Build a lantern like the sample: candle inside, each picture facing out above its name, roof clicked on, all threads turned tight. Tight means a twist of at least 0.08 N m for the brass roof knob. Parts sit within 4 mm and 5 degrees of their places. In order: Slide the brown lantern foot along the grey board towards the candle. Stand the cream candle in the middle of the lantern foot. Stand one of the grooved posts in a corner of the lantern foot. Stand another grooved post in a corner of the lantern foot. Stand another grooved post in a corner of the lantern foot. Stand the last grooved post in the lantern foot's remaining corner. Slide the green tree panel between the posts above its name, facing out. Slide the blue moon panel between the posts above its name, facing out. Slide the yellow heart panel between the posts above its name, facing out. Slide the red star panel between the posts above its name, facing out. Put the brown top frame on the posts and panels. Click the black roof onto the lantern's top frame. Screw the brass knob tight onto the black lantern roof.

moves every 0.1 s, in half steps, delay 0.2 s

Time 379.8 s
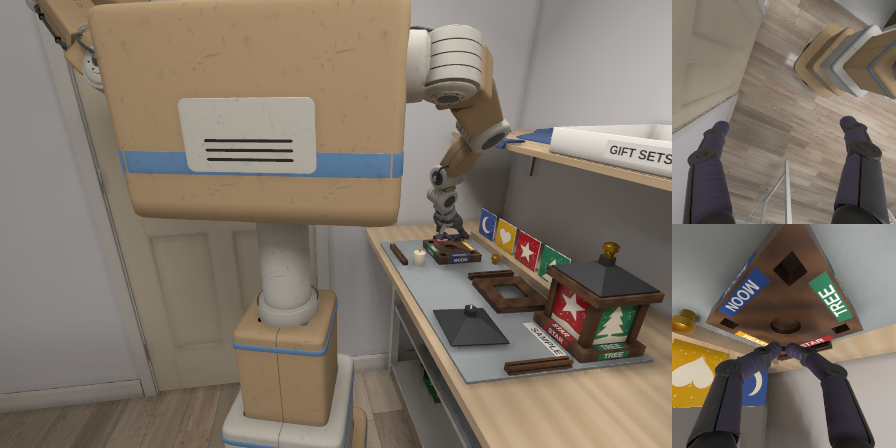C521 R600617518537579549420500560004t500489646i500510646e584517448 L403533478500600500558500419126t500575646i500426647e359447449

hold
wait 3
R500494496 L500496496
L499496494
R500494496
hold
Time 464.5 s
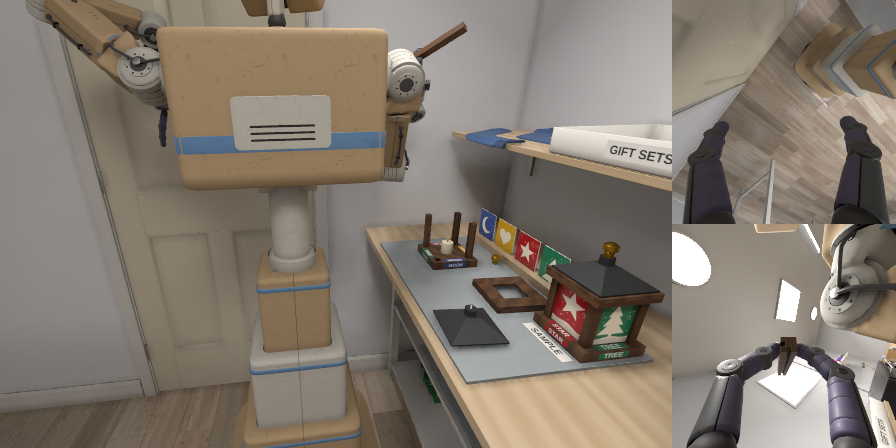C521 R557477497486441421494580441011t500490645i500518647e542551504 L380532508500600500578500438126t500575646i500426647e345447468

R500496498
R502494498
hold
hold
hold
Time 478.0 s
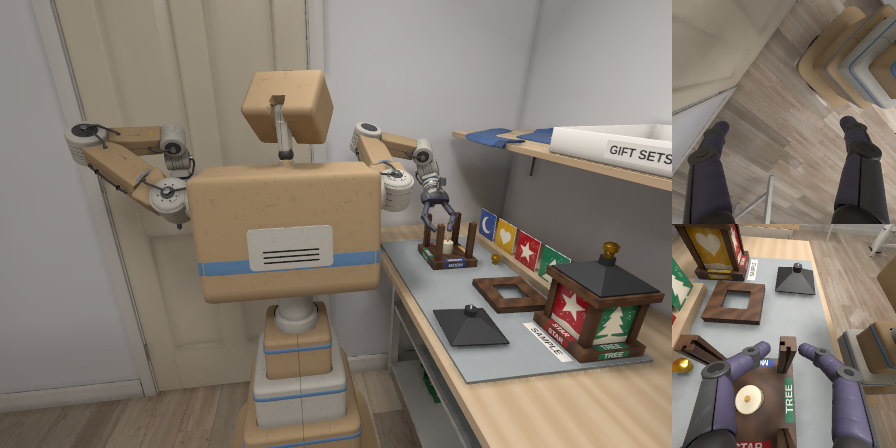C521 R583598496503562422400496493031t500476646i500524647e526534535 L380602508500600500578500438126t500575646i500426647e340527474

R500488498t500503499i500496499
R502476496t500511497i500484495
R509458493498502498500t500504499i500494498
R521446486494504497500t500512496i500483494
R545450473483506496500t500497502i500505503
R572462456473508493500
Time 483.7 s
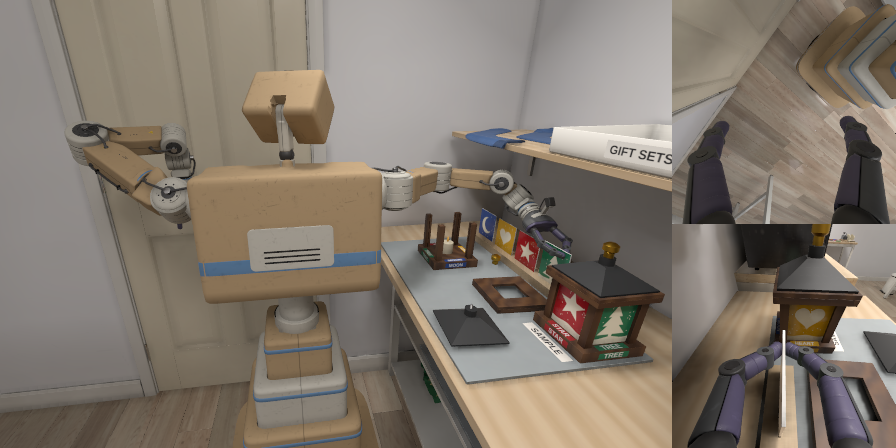C521 R650600451511539408401500488000t500492645i500506646e584564526 L380602508500600500578500438126t500575646i500426647e340527474

R415428550470526469500
R405436565471528459500
R400446575475526452500
R400452581478522450500
R399452588483516452500
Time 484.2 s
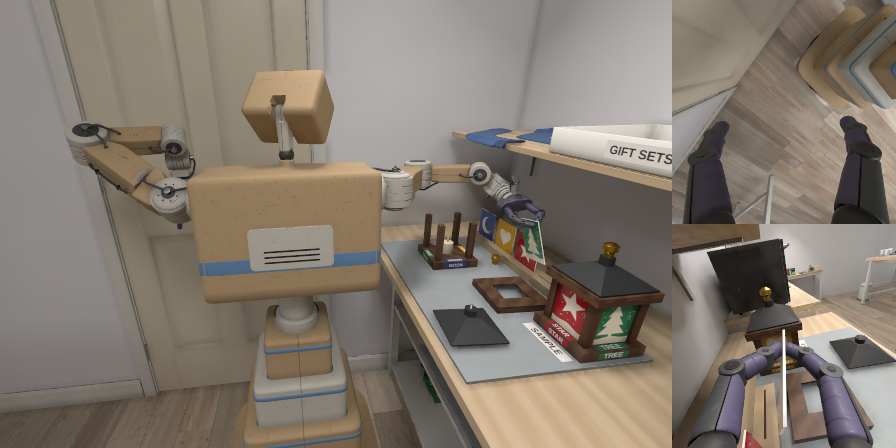C521 R631581463499516401403524505000t500492645i500506646e570563534 L380602508500600500578500438126t500575646i500426647e340527474

R399452590487510457500
R397452588495504472500
R397450584503498490500
R404452575514490515500
R411456566525482542500
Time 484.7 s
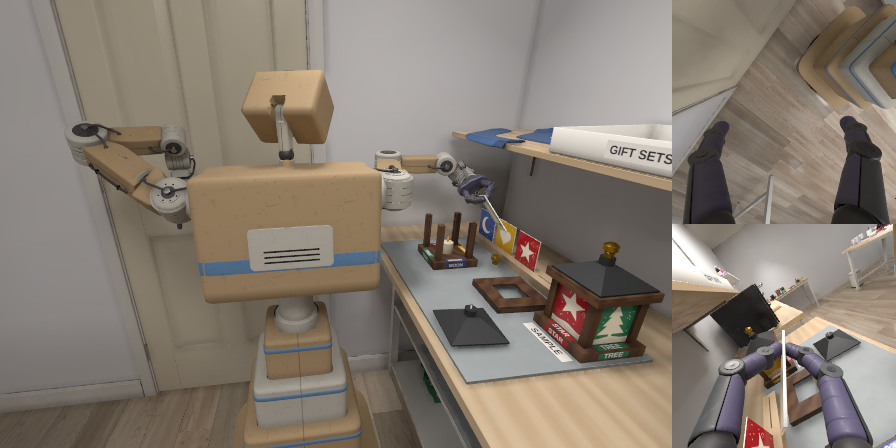C521 R607570484494507400417555509000t500492645i500506646e546556541 L380602508500600500578500438126t500575646i500426647e340527474

R421464553531474561500
R434476539533468567500
R449494530529468561500
R466512520521476544500
R483520510513486525500
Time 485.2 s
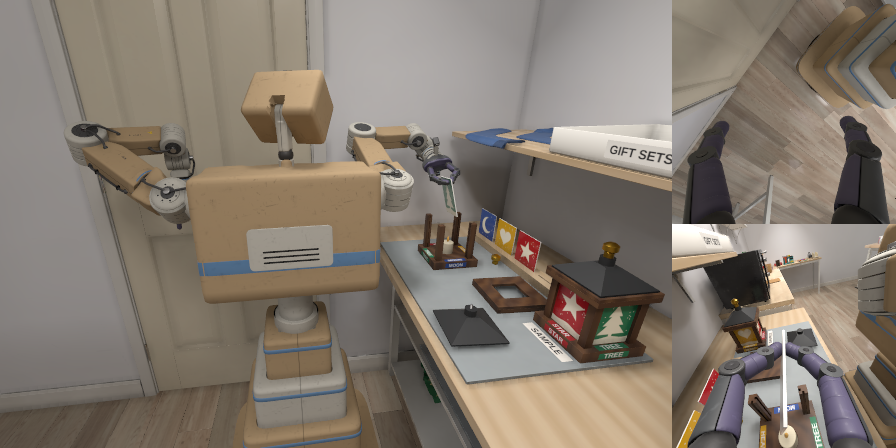C521 R584562501508531405401516497000t500492645i500506646e522534534 L380602508500600500578500438126t500575646i500426647e340527474

R494520503505494511500
R502514498
hold
hold
hold
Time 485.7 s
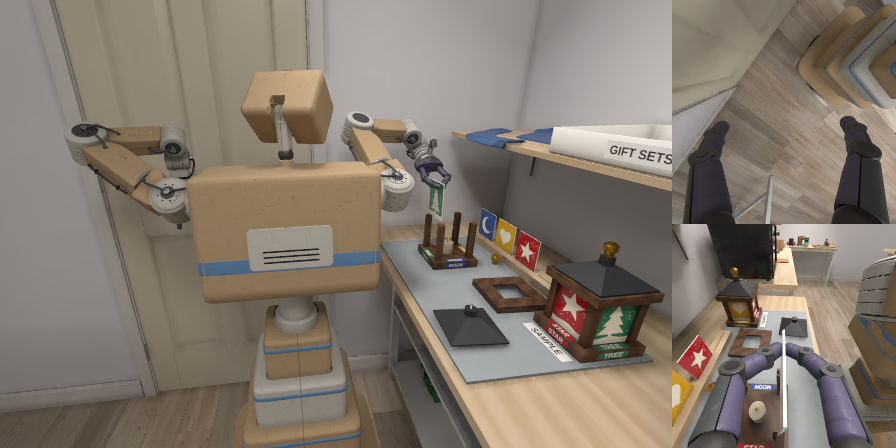C521 R581566503511539409401500488000t500492645i500506646e518526529 L380602508500600500578500438126t500575646i500426647e340527474

hold
hold
hold
R504498496
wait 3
R502500498502502502500
R504502498
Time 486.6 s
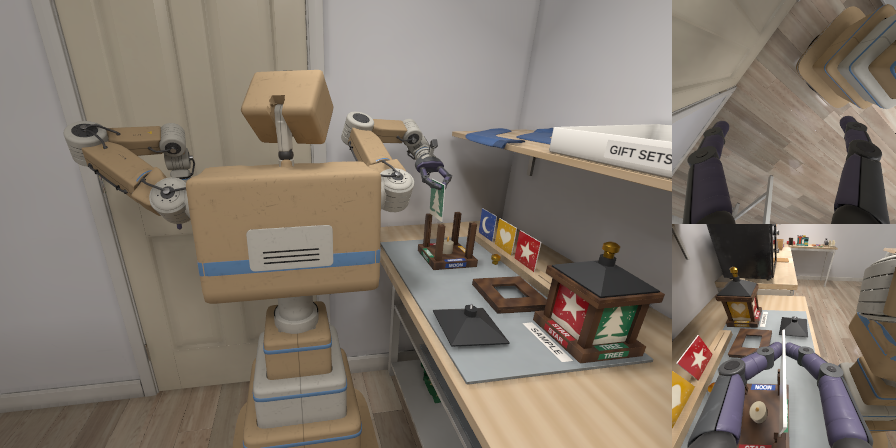C521 R581566503511539409401500488000t500492645i500506646e519526530 L380602508500600500578500438126t500575646i500426647e340527474

R504502496504504504500
R504502496
R502504496502502502500
R502508496
R502510496
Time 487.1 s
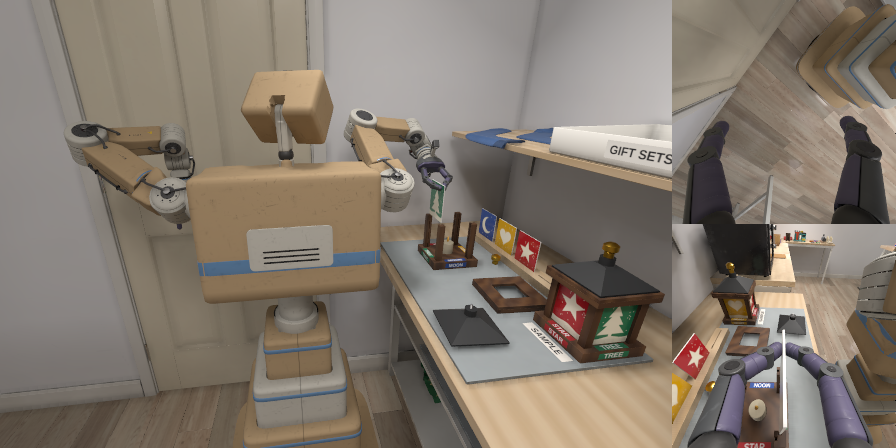C521 R581567503508541409400499490000t500492645i500506646e521524529 L380602508500600500578500438126t500575646i500426647e340527474

R502510498
R502508498
R502508498
hold
hold
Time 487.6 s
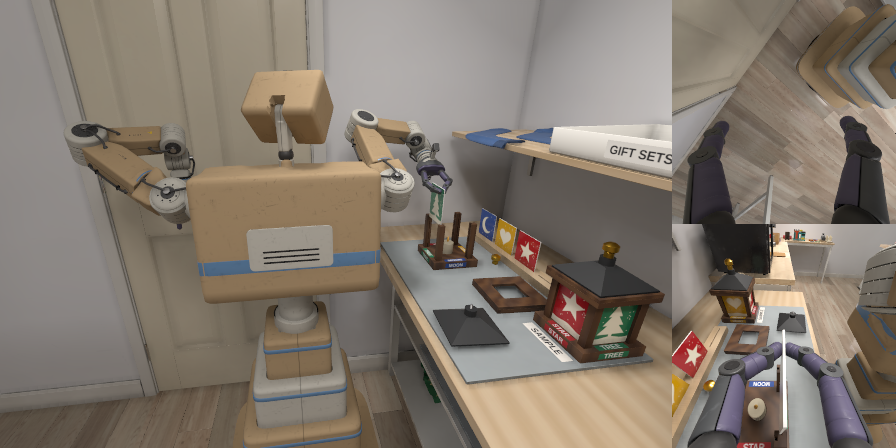C521 R582570503508541409400498491000t500492645i500506646e522524530 L380602508500600500578500438126t500575646i500426647e340527474

hold
R502506496
R502518496
R502532498
R500542498
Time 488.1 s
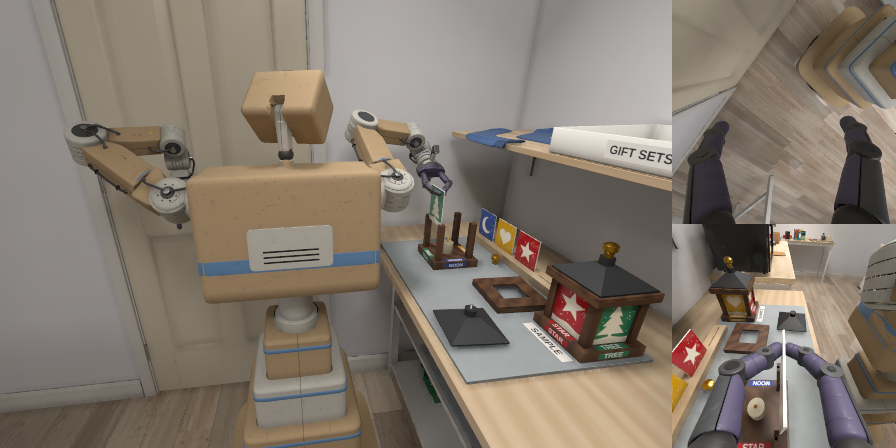C521 R582572502508541409400498491000t500492645i500506646e522525530 L380602508500600500578500438126t500575646i500426647e340527474

R500550498
R500554496
R502554498
R502554498
R502552498502500502500
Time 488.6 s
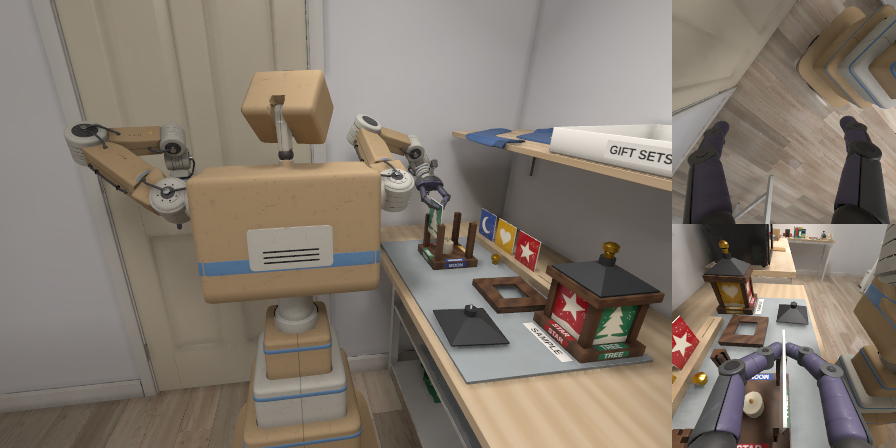C521 R581584502508541409400498491000t500492645i500506646e524528532 L380602508500600500578500438126t500575646i500426647e340527474

R502548498
R502538498
R500522498
R500510496
hold
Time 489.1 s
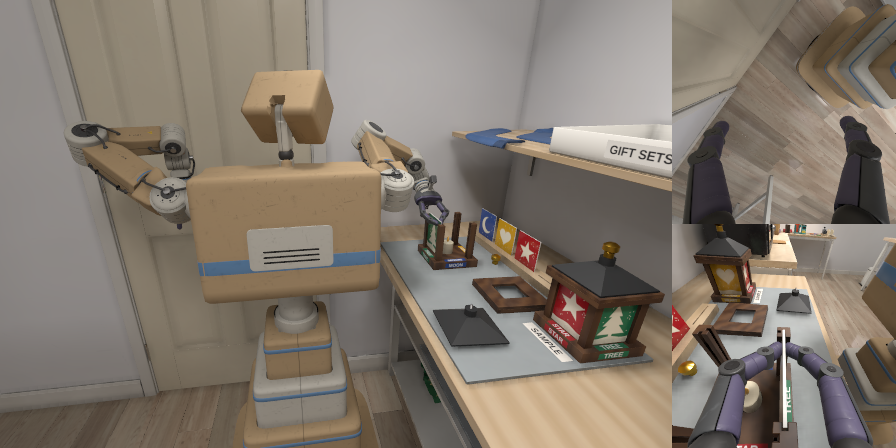C521 R582596503508541409400498491000t500492645i500506646e528533535 L380602508500600500578500438126t500575646i500426647e340527474

hold
hold
R502500498
R502504500
R500506500
R500506498
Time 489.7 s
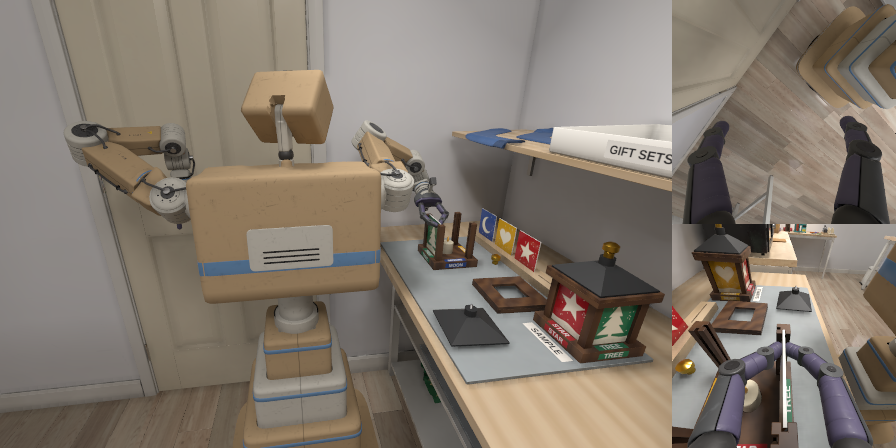C521 R581597502508542409400498491000t500492645i500506646e529533536 L380602508500600500578500438126t500575646i500426647e340527474

R500504498
R502498498
hold
hold
hold
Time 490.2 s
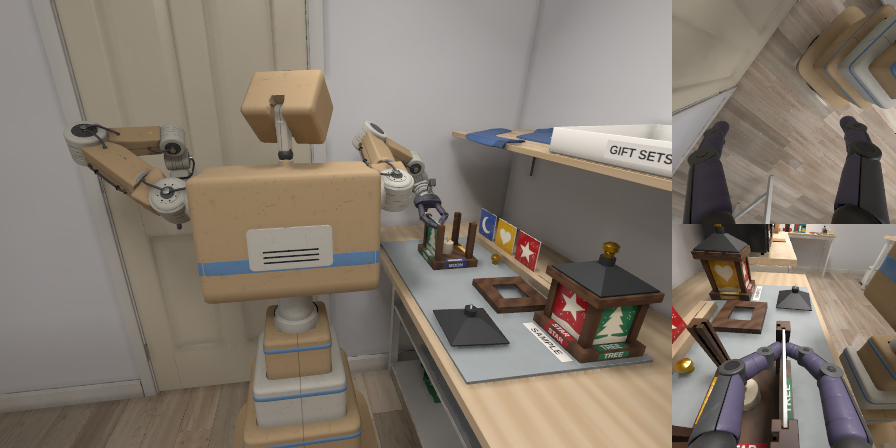C521 R581598503508542409400498491000t500492645i500506646e529534536 L380602508500600500578500438126t500575646i500426647e340527474

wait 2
Rt500512494i500482491
Rt500504498i500494497
Rt500499500i500501500
Rt500497500i500503500
Rt500495500i500504500
Rt500489500i500511500
Rt500492500
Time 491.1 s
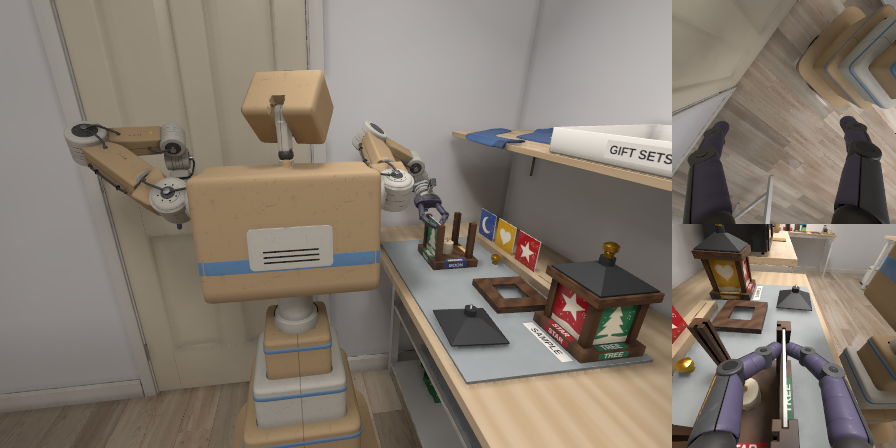C521 R582598503508542409400498491002t500490646i500509647e529534536 L380602508500600500578500438126t500575646i500426647e340527474

Rt500496500i500506500
Ri500502500
hold
hold
hold
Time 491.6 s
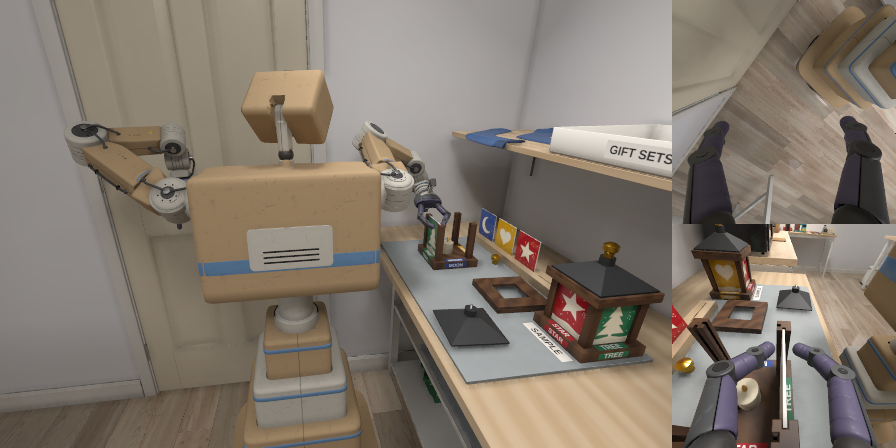C521 R582598503508542409400498491020t500481646i500518647e529534536 L380602508500600500578500438126t500575646i500426647e340527474

hold
R502490498
R502478498
R500462498500502500500
R500446498
R500434500502502500500
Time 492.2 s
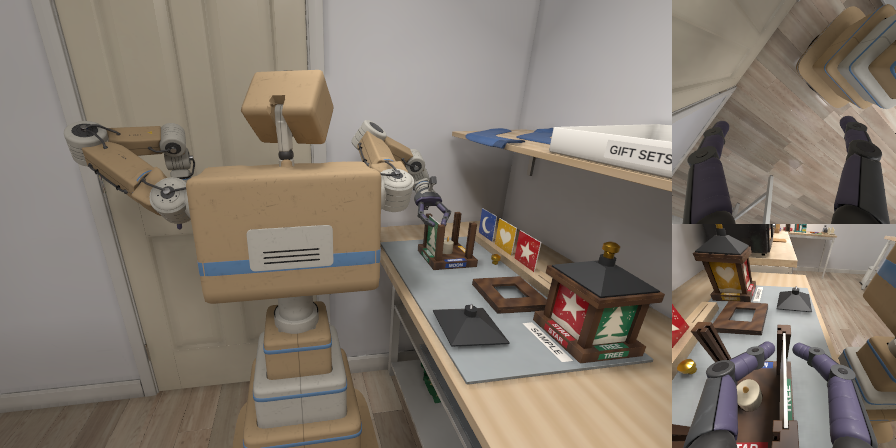C521 R582597503508542409400498491020t500481646i500518647e529533535 L380602508500600500578500438126t500575646i500426647e340527474

R498428502502504500500
R498438502500504498500
R498454502500502498500
R498476500
hold
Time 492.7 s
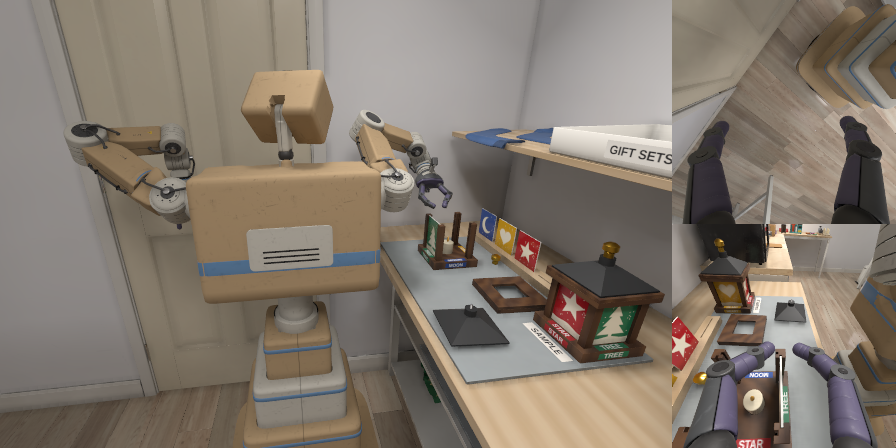C521 R581581503505543410400499493020t500481646i500518647e526525531 L380602508500600500578500438126t500575646i500426647e340527474

hold
hold
B503500500
B511500500
B522501500
B530501500
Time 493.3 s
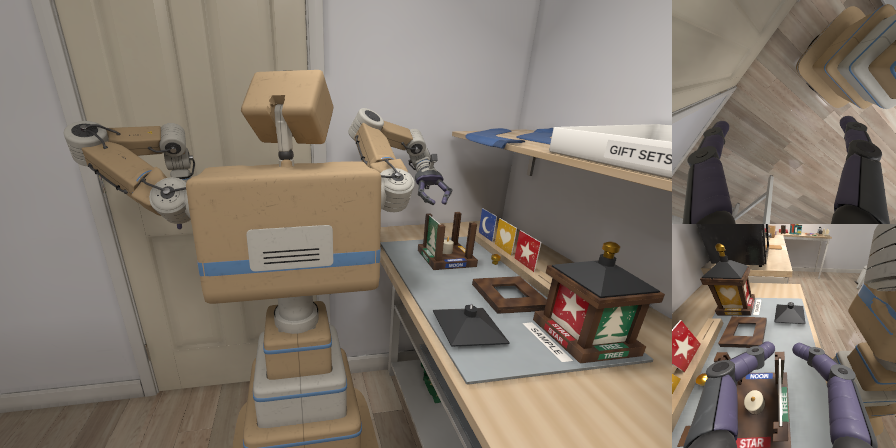C521 R581579504506543410400499493020t500481646i500518647e526524531 L380602509500600500578500438126t500575646i500426647e340527474

B534501500
B532501501
B525501501
B513501500
hold
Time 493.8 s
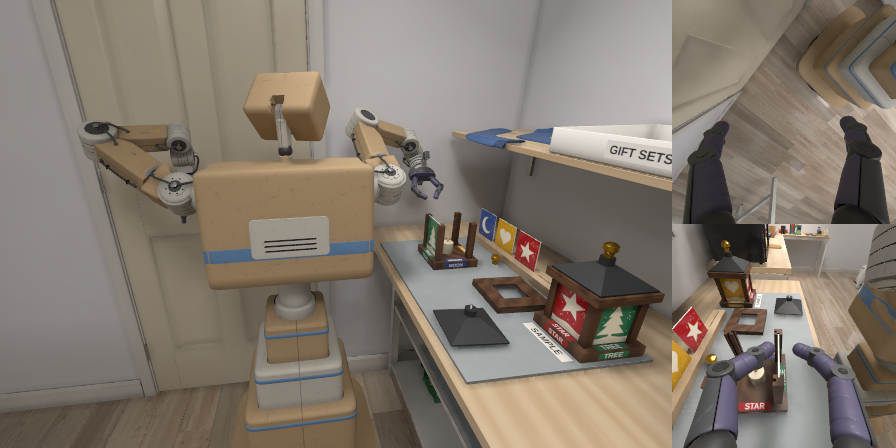C521 R578579520506543410400499493020t500481646i500518647e523524545 L377603524500600499578499438126t500575646i500426647e337527488

hold
hold
hold
hold
hold
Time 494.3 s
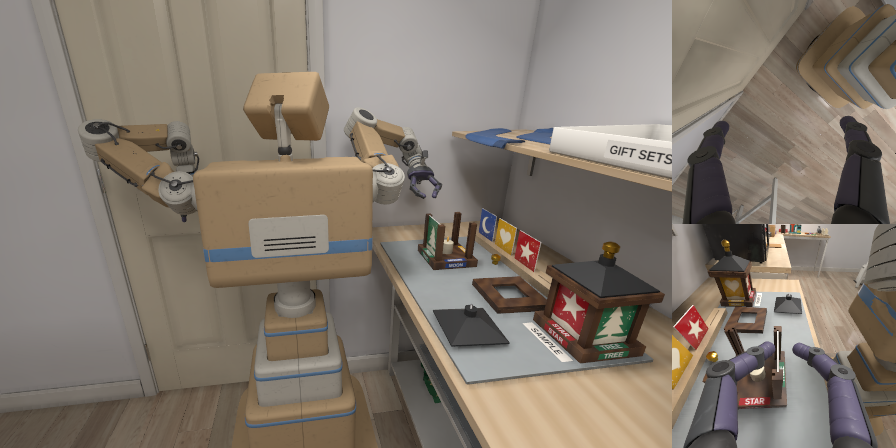C521 R578579521506543410400499493020t500481646i500518647e522524548 L377602525500600500578500438126t500575646i500426647e337527491

hold
R502498498
R512500503
R533504510498500498500
R562508517494498499500
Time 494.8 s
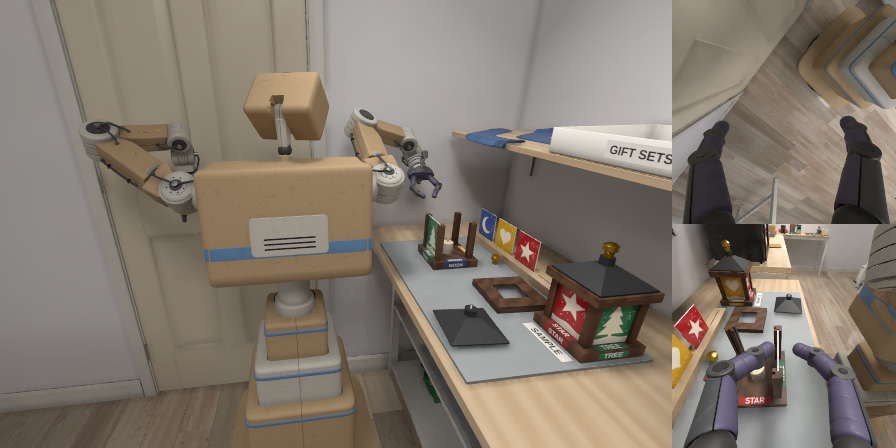C521 R578579522506543410400499493020t500481646i500518647e523524548 L377602526500600500578500438126t500575646i500426647e337527491

R589514522492498497500e565544527
R611518524491500495500e581556525
R625524518493500495500e593568524
R630526510493500493500e604578517
R629524498495500490500e601582505
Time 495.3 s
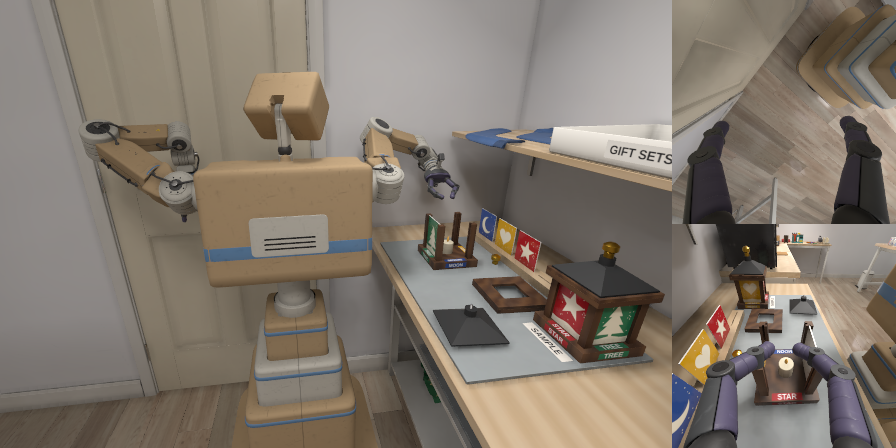C521 R595581527506538408400501494020t500481646i500518647e537532553 L377602526500600500578500438126t500575646i500426647e337527491

R621520487495500490500e600580493
R604516478497500490500e589572484
R586512474499500490500e574560478
R564506477501498492500e554546480
R540502481501498494500
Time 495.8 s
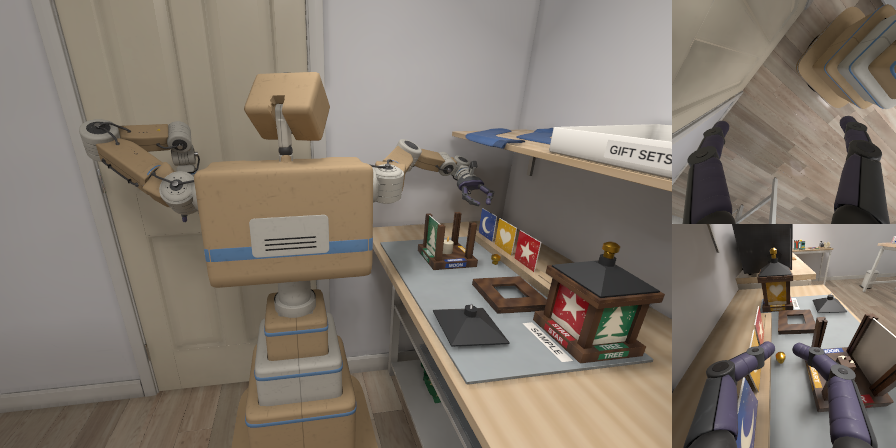C521 R626587527506533406400507496020t500481646i500518647e563551553 L377602526500600500578500438126t500575646i500426647e337527491

R519498490
hold
hold
hold
R498498496
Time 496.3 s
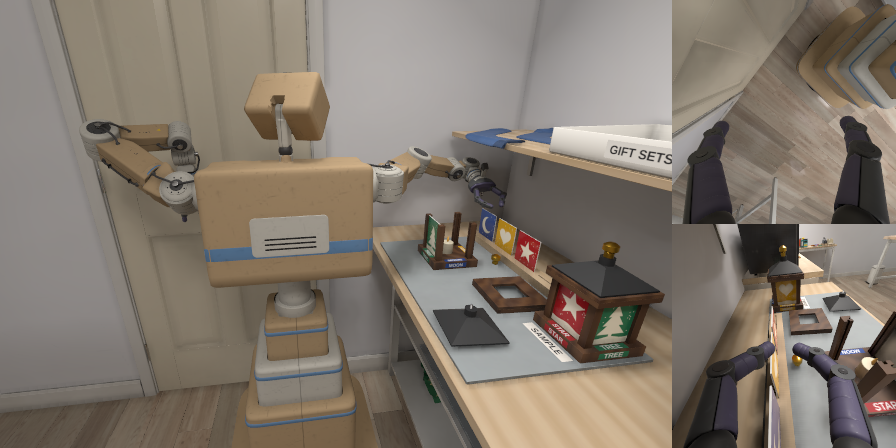C521 R636589523508534406401511496020t500481646i500518647e571557550 L377602526500600500578500438126t500575646i500426647e337527491

hold
R504500502502498500500
R515502506502494502500
R517502506502494504500e517518488
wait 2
R498498496
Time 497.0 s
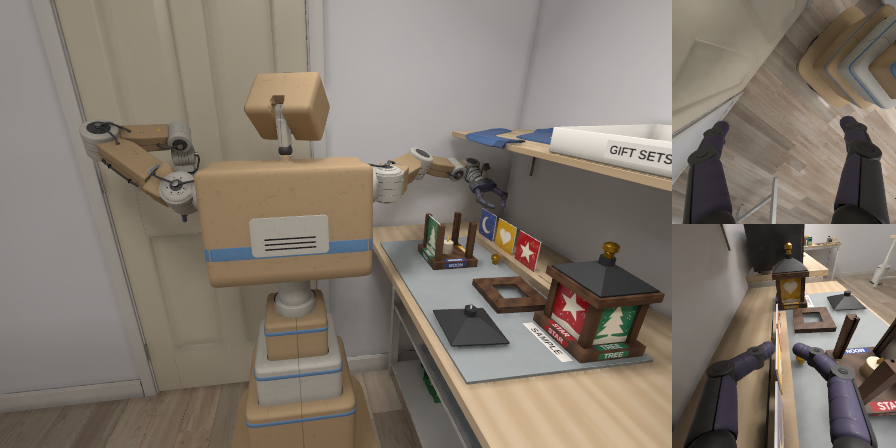C521 R639590525510535407401510493020t500481646i500518647e573558549 L377602526500600500578500438126t500575646i500426647e337527491

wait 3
R496496498
hold
R496494496
hold
hold
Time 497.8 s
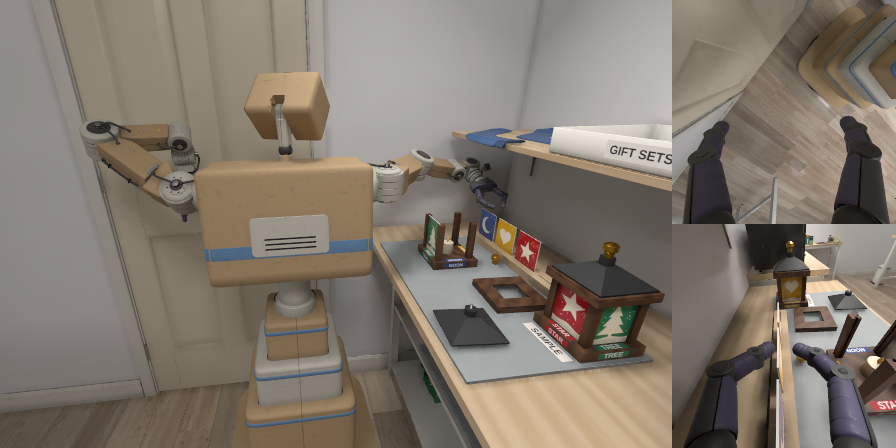C521 R639590525511535407401510492020t500481646i500518647e574559549 L377602526500600500578500438126t500575646i500426647e337527491

hold
R499506512510494503500
R503514528521490508500
R505518542534490514500
R507520546542492518500
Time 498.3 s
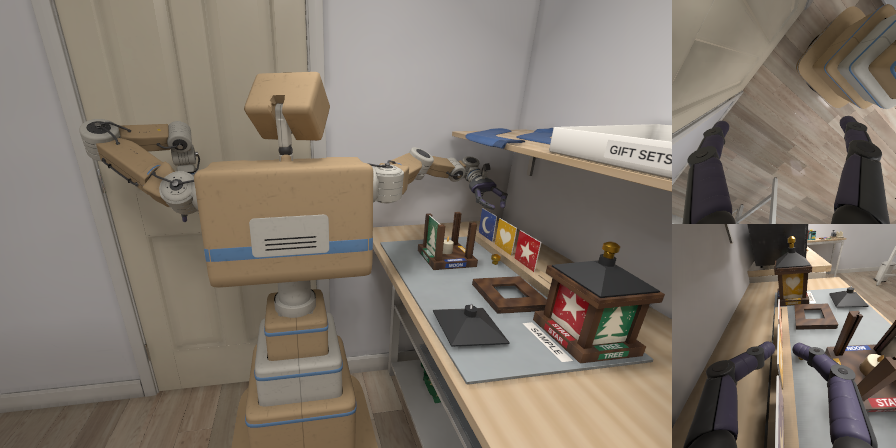C521 R639591527512539409401509490020t500481646i500518647e573558549 L377602526500600500578500438126t500575646i500426647e337527491

R504514536538496516500
R500506518525498509500
R499502506515500504500
hold
hold
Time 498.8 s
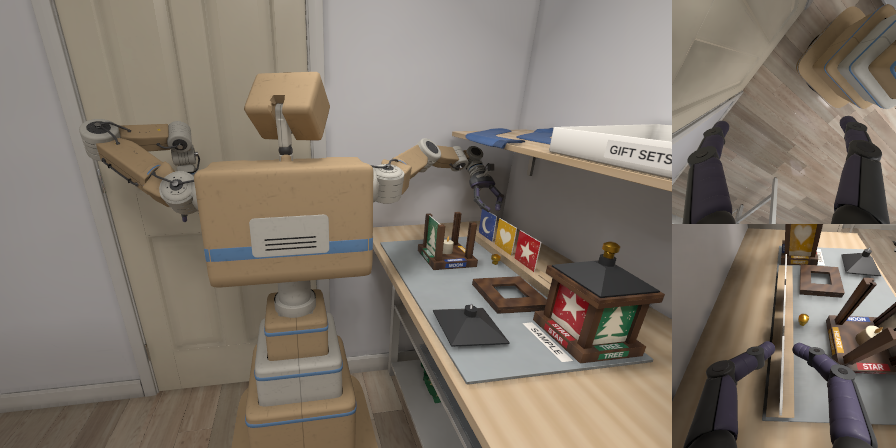C521 R640596536510563423401500487020t500481646i500518647e577550546 L377602526500600500578500438126t500575646i500426647e337527491

hold
R498506496502500500500
R498518496
R498532496506500501500
R498542496508500501500
R498542496508500501500
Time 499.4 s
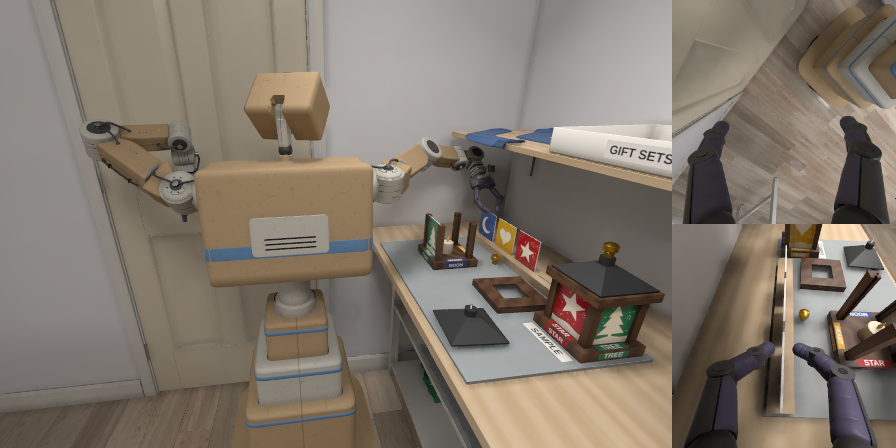C521 R640598536510566425401500487020t500481646i500518647e578549545 L377602526500600500578500438126t500575646i500426647e337527491

R498538496508500501500
R498526498
R498514498504500500500
R500504496
hold
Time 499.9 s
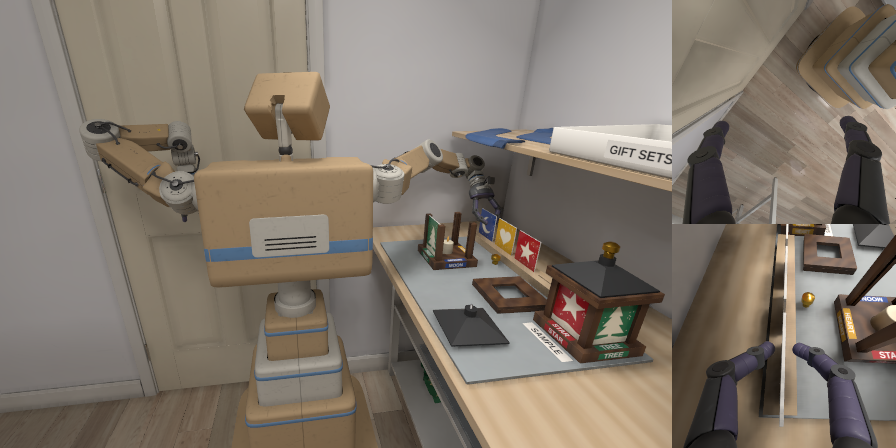C521 R640609536509570429401499487020t500481646i500518647e579551545 L377602526500600500578500438126t500575646i500426647e337527491

hold
hold
Rt500504500i500495500
hold
Rt500504500i500495500
Rt500504500i500494500
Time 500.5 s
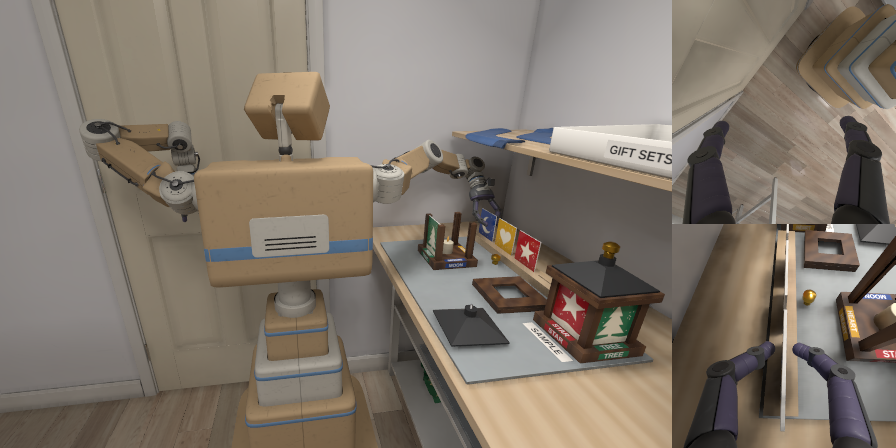C521 R640610536509571430401500487018t500482646i500517647e579551544 L377602526500600500578500438126t500575646i500426647e337527491

Rt500504500i500495500
Rt500504501i500494500
Rt500504500i500494499
Rt500505500i500495500
Rt500503499i500496498
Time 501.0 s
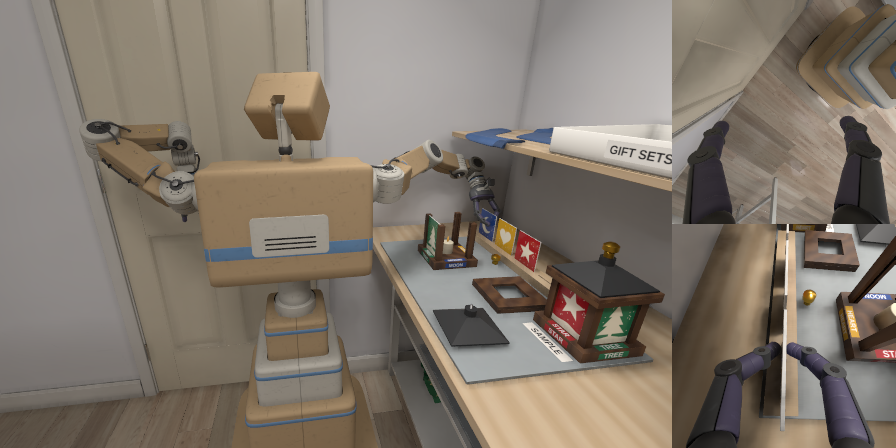C521 R640610536509571430401500487003t500489646i500509647e579551544 L377602526500600500578500438126t500575646i500426647e337527491

Rt500508496i500487494
Rt500514493i500478488
Rt500516491i500476486
Rt500516492
R498492498
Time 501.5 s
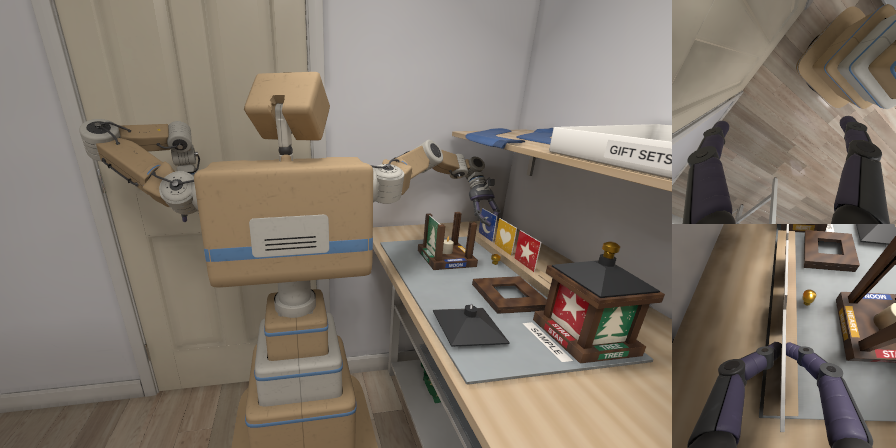C521 R640610536509571430401500487000t500492646i500506646e579551544 L377602526500600500578500438126t500575646i500426647e337527491

R498482498
R494464497498500500500
R487448493494498499500
R470436487482498498500
R449432477467498496500
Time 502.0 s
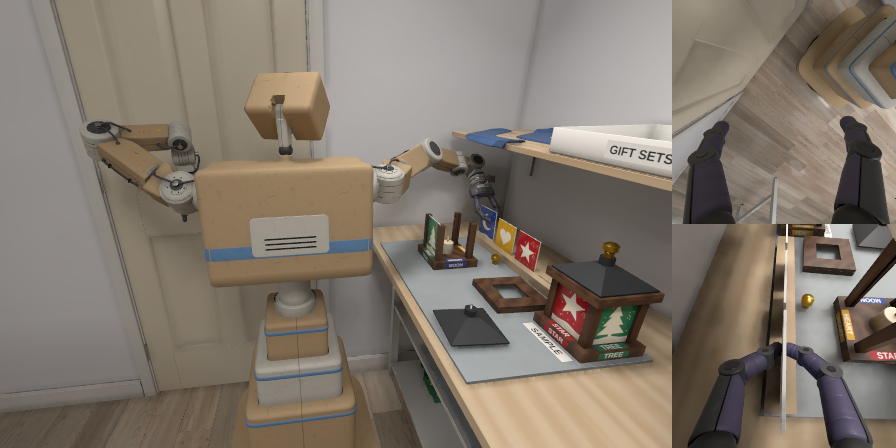C521 R640605536509570429401500487000t500492646i500506646e579549545 L377602526500600500578500438126t500575646i500426647e337527491

R428428468459500492500
R413422457458502484500
R403414456465504478500
R400410465479506474500
R399406477495510476500
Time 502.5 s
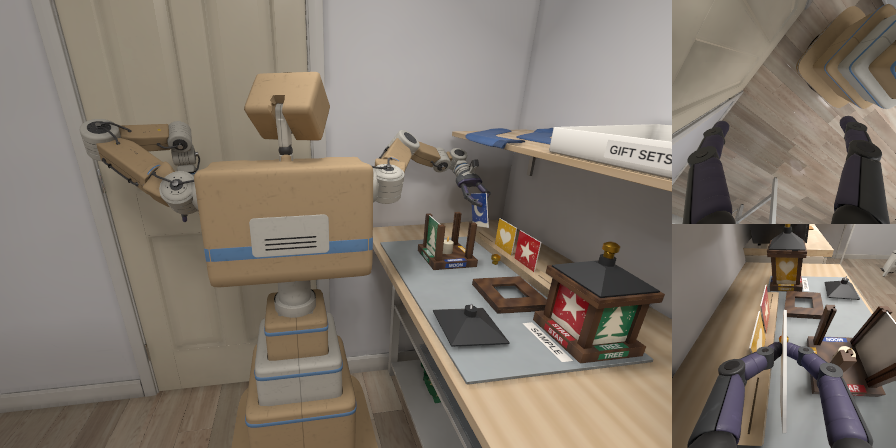C521 R627589530513549414401503486000t500492646i500506646e560543553 L377602526500600500578500438126t500575646i500426647e337527491

R398404489510512483500
R395406497521514494500
R394412504526516503500
R394420510529514509500
R403432513527512511500
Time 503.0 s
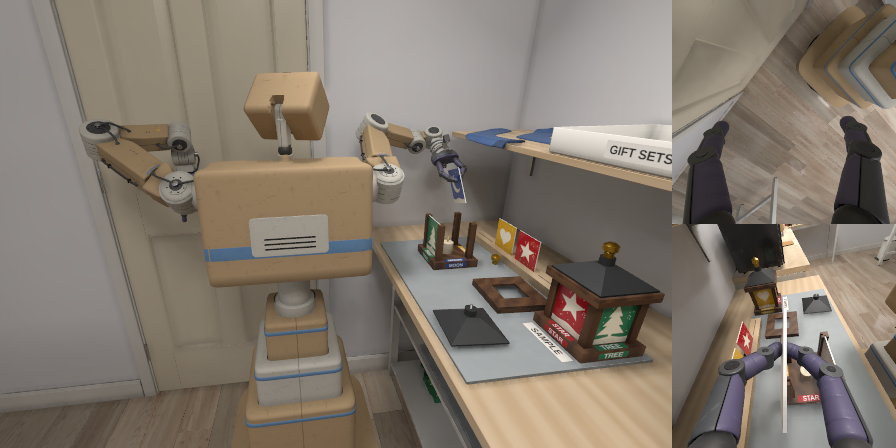C521 R601566525514546413402519494000t500492646i500506646e533528551 L377602526500600500578500438126t500575646i500426647e337527491

R419444511521508512500
R443460508515506508500
R468478505
R490490501502502502500
R500498498
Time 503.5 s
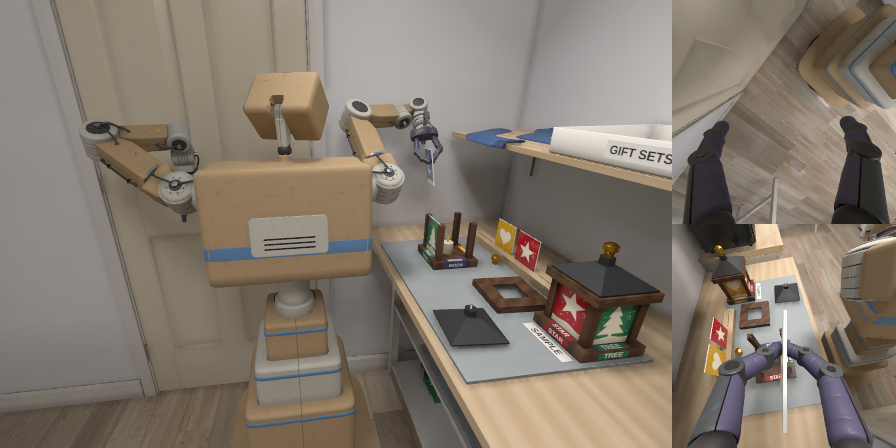C521 R577550528503565424401511506000t500492646i500506646e518517542 L377602526500600500578500438126t500575646i500426647e337527491

R502500498500502502500
hold
R502498498
B498500500
B492502500
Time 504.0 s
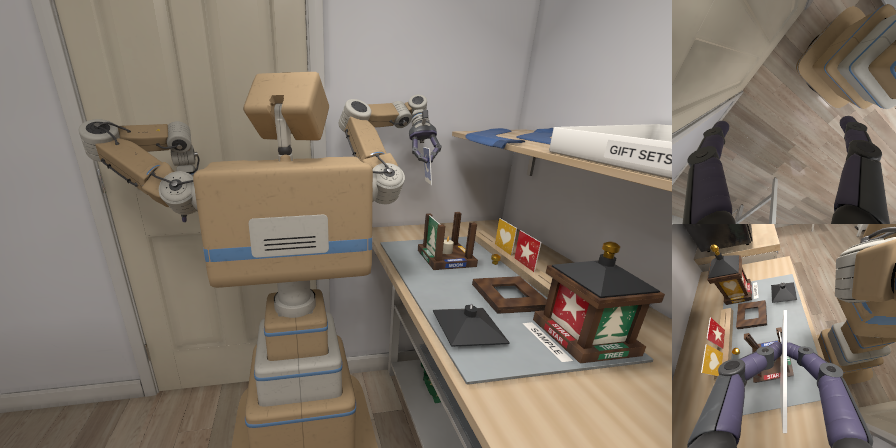C521 R577550528502565424401511507000t500492646i500506646e517517542 L377602526500600500578500438126t500575646i500426647e337527491

B483504500
B473506500
B463508500
B455510500
B448511500
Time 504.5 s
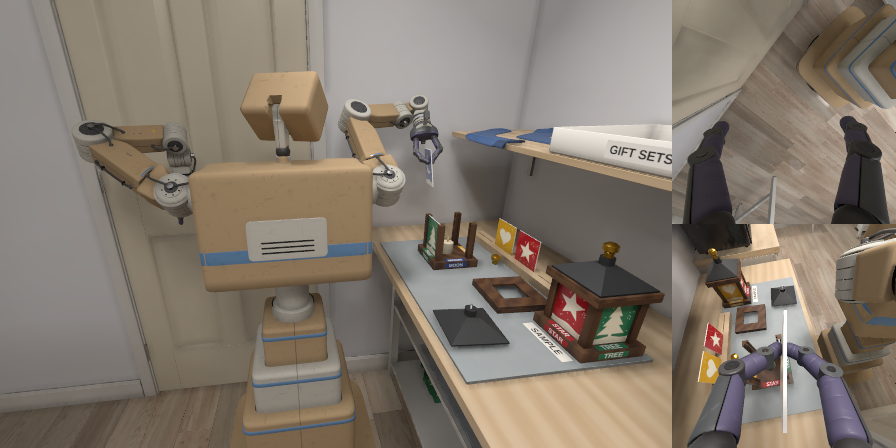C521 R576550522502565424401510507000t500492646i500506646e517517536 L376602520500600499578500438126t500575646i500426647e336527485

B442512500
B437513499
B433514499
B429515500
B429515500
